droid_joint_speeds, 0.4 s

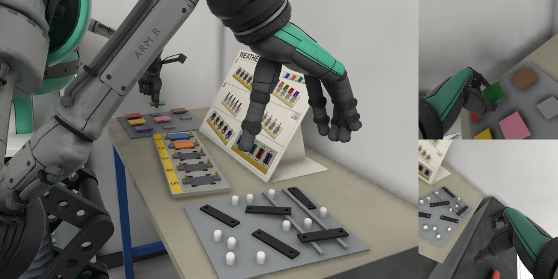R joints -15 42 57 136 67 -100 2, 321 -433 265, 0 0 -100, 100 0 0, 96, tips 15 -12 123, 21 106 124, 4 106 125, -13 107 122, -28 104 102. L joints 77 80 -97 100 47 -80 117, 426 525 60, 0 0 -100, -8 -100 0, 24, tips 15 -19 124, 15 -72 125, 6 -44 64, -10 -41 57, -21 -40 52. Torso joints 261. Base. Camera 65 -768 413, 39 85 -35, 91 -41 0

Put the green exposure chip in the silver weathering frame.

[0.00, 0.00, 0.00, 0.00, 0.00, 0.00, 0.00, 0.00, 0.000, 0.000, 0.000, 0.000, 0.000, 0.000, 0.000, 0.000, 0.000, 0.000, 0.000, 0.000, 0.000, 0.000, 0.000, -0.01, 0.20, 0.03, 0.41, -0.20, 0.20, -0.39, 0.90, 0.000, 0.000, 0.000, 0.000, 0.000, 0.000, 0.000, -0.003, -0.004, -0.002, -0.002, -0.001, 0.000, 0.000, 0.000, 0.000, 0.000, 0.000, 0.000]
